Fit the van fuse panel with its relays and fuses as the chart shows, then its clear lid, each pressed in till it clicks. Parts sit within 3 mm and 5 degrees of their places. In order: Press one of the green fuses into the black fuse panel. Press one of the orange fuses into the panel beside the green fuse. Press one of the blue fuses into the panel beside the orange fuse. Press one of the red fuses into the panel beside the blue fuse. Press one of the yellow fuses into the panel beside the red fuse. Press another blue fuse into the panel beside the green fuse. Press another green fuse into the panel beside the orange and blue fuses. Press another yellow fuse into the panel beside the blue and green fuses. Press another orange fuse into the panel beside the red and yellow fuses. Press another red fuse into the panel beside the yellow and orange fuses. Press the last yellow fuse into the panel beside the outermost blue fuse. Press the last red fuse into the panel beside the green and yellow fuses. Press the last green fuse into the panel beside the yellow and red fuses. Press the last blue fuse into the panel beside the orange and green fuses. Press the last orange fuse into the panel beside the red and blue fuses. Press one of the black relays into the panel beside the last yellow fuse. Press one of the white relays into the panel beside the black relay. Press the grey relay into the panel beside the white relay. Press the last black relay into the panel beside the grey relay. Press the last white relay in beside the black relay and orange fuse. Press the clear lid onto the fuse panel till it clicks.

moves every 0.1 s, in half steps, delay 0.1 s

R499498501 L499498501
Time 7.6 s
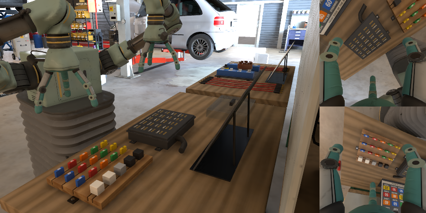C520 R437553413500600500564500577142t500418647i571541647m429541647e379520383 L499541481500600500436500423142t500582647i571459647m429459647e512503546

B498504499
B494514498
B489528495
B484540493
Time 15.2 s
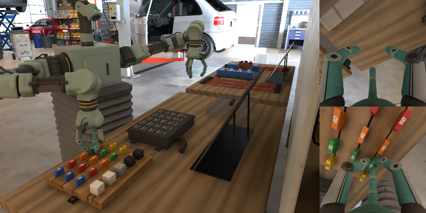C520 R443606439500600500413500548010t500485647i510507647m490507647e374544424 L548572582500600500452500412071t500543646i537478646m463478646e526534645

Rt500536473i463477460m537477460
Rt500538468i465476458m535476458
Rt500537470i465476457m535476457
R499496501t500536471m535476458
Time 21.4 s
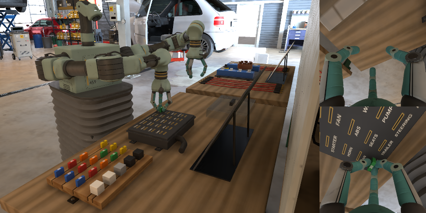C520 R503601523500600500413500549009t500486645i507509644m493509644e456541470 L548572582500600500452500412071t500543646i537478646m463478646e526534645

R497480500t500499500i501500500
R494466497t500501500
R487450484e489478486
R473442465t500500499i501500500m499500500e476472467
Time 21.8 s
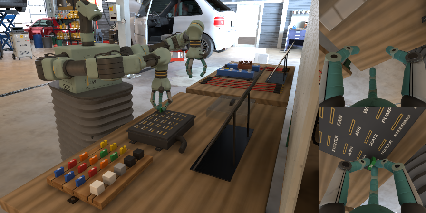C520 R503598523500600500413500549011t500485645i509509644m492510643e456538470 L548572582500600500452500412071t500543646i537478646m463478646e526534645

R454452433t500498501i504501501m496501502
R432468406t500496502i506501502m494501503
R420484385i506501502m493500502
R413494375t500497501i505500502m495500502
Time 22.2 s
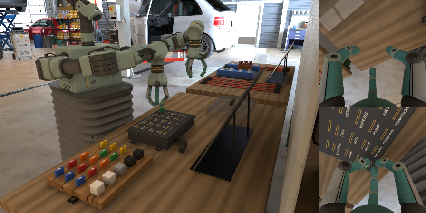C520 R496591513500600500413500549017t500483646i513510645m488510645e447535458 L548572582500600500452500412071t500543646i537478646m463478646e526534645

R410500372500498500500
R410502372m498500501
R410502372i501500500
R410502372
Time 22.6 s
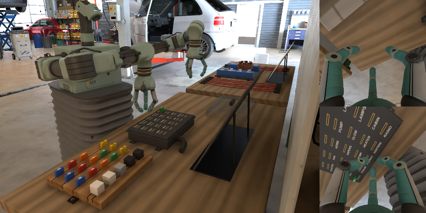C520 R482591494500600500413500549023t500480646i516510647m484510647e430535442 L548572582500600500452500412071t500543646i537478646m463478646e526534645

R410502372
R410502372
R410504372
R410502372
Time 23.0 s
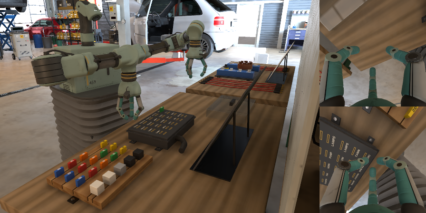C520 R469592474500600500412500548023t500480646i517510646m483510647e409535431 L548572582500600500452500412071t500543646i537478646m463478646e526534645

R410502372
R410502372
R410504372
R411504374
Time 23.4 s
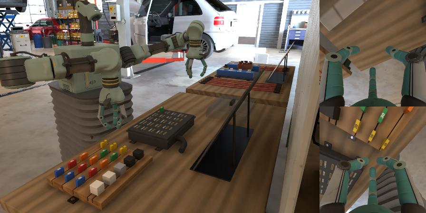C520 R455593454500600500412500548023t500480646i517510646m483510647e388535426 L548572582500600500452500412071t500543646i537478646m463478646e526534645

R416506378
R421508389
R434518405
R447526426
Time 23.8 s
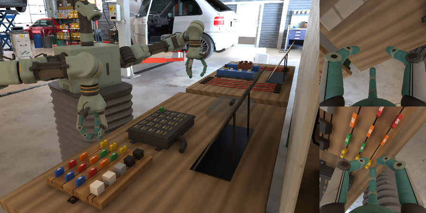C520 R443594436500600500412500548023t500480646i517510646m483510647e371536425 L548572582500600500452500412071t500543646i537478646m463478646e526534645

R465530450
R479530473
hold
R494512497
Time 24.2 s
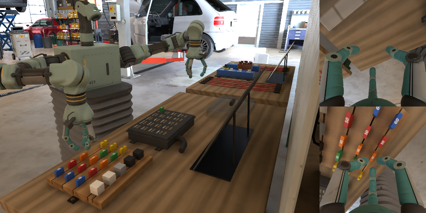C520 R437598428500600500412500548023t500480646i517510646m483510647e367539425 L548572582500600500452500412071t500543646i537478646m463478646e526534645

hold
hold
hold
hold
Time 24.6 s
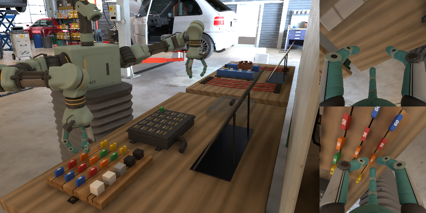C520 R437600428500600500412500548023t500480646i517510646m483510647e366539425 L548572582500600500452500412071t500543646i537478646m463478646e526534645

R497510503
R497522503
R497532503
R497534503t500504500i497498500m504498500
R497526503t500505500i496498500m505497500
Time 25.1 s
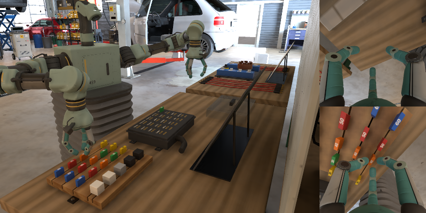C520 R437603428500600500412500548023t500481646i517510646m483510647e367541425 L548572582500600500452500412071t500543646i537478646m463478646e526534645

R499518501t500505500i496498500
Rt500505500i496498500m505497500
R497504500t500499500i496497500m501499500
Rt500499500i496497500
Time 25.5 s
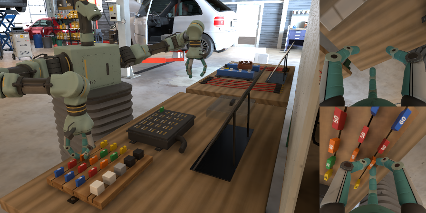C520 R437606428500600500413500548013t500485647i512508647m488507647e367543425 L548572582500600500452500412071t500543646i537478646m463478646e526534645

Ri495496499
Ri495496500
Rt500509496i491494494m510494494
Rt500525486i474484478m528483478
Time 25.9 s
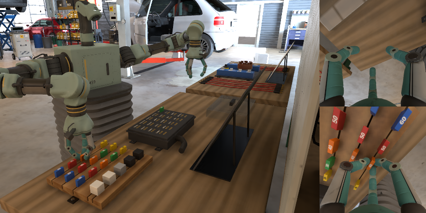C520 R437606428500600500413500548011t500484647i508506647m488507647e366543425 L548572582500600500452500412071t500543646i537478646m463478646e526534645

R499496501t500536473i463477458m539477460
R499484501t500538469i464476455m538477455
R499468501t500537470i463476453
R500442503t500536472i463476454
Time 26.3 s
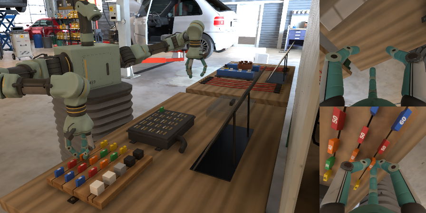C520 R437606428500600500413500548002t500487645i504506644m495506644e366542425 L548572582500600500452500412071t500543646i537478646m463478646e526534645

R504420510
R520410534
R541414564
R560436592
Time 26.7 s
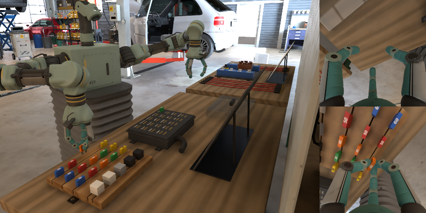C520 R438595431500600500413500549002t500488645i504506644m495506644e369536425 L548572582500600500452500412071t500543646i537478646m463478646e526534645

R573458611
R579478619
R580488623
R582494625
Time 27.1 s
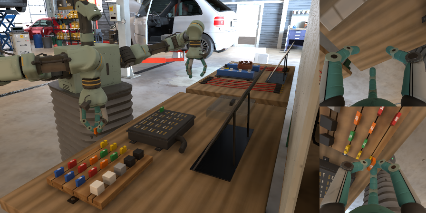C520 R450588447500600500412500548002t500488645i504506644m495506644e385533426 L548572582500600500452500412071t500543646i537478646m463478646e526534645

R582496625
R582496625
R582494625
R582496625
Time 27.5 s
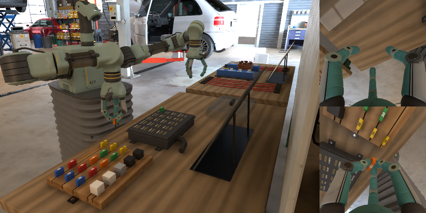C520 R463588465500600500413500548002t500488645i504506644m495506644e406532430 L548572582500600500452500412071t500543646i537478646m463478646e526534645

R582494625
R582496625
R582494625
R582496625
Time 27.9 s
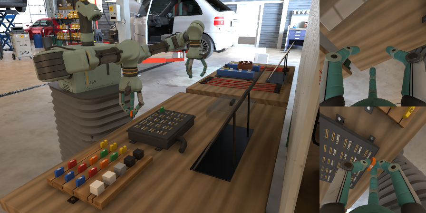C520 R477587484499600500412500548002t500488645i504506644m495506644e426532440 L548572582500600500452500412071t500543646i537478646m463478646e526534645

R580496623
R574500618
R567506608
R553522585
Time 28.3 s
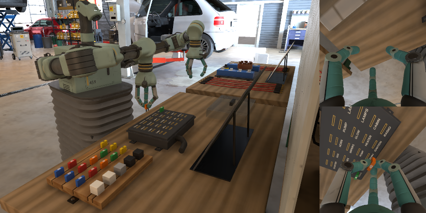C520 R490587503499600500413500548002t500488645i504506644m495506644e443531454 L548572582500600500452500412071t500543646i537478646m463478646e526534645

R538536561
R521542535
R508536517
R501524507
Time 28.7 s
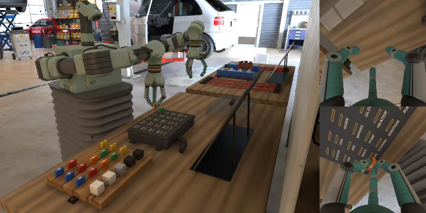C520 R496592512499600500413500548002t500488645i504506644m495506644e449535460 L548572582500600500452500412071t500543646i537478646m463478646e526534645

hold
hold
hold
hold
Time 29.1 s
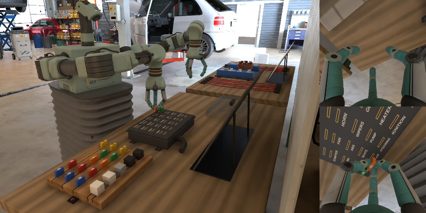C520 R497595513500600500413500548002t500488645i504506644m495506644e449537461 L548572582500600500452500412071t500543646i537478646m463478646e526534645

hold
R497498497
R497502497
R496506496500498500500
R497510497
R496510499
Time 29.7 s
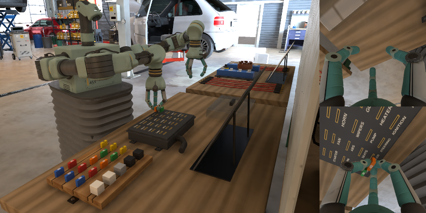C520 R497596512500600500412500548002t500488645i504506644m495506644e449537460 L548572582500600500452500412071t500543646i537478646m463478646e526534645

R497512500
R497512500
R497514500
R497514500
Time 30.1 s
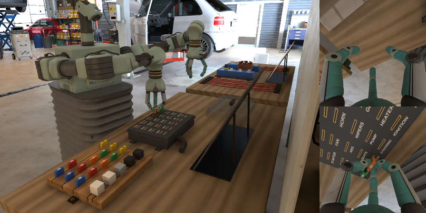C520 R496598512500600500412500548002t500488645i504506644m495506644e449539460 L548572582500600500452500412071t500543646i537478646m463478646e526534645

R497514500
R497516500
R499518499
R499520499
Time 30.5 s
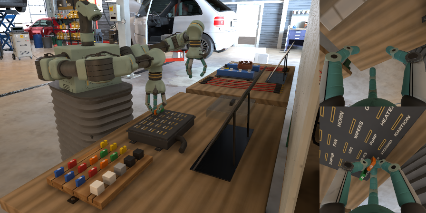C520 R496599512500600500412500548002t500488645i504506644m495506644e450540460 L548572582500600500452500412071t500543646i537478646m463478646e526534645

R499522499
R499524499
hold
Rt500535472
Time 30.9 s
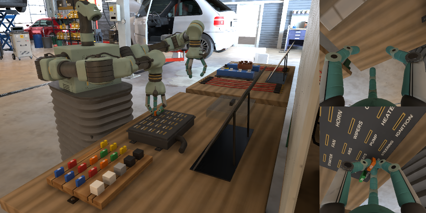C520 R496601512500600500412500548002t500488645i504506644m495506643e450541460 L548572582500600500452500412071t500543646i537478646m463478646e526534645

R497516500500500500500
hold
Rm536475456
hold
R497510500t500519489i477485481m522485482
R497502500t500501500i499500500m501500500e503508503
R497498500t500499500i501501500m499501500e503506503
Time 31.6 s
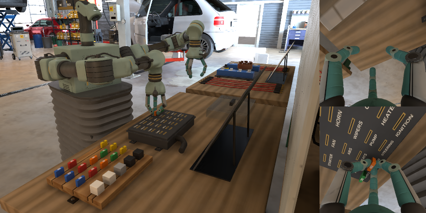C520 R497601512501600500412500548003t500488645i505507645m495507644e450541460 L548572582500600500452500412071t500543646i537478646m463478646e526534645

R497498500t500498500i502501500m498501500e503506503
R497494500t500497499i502500499e501502501
Rm499500499
R496486499
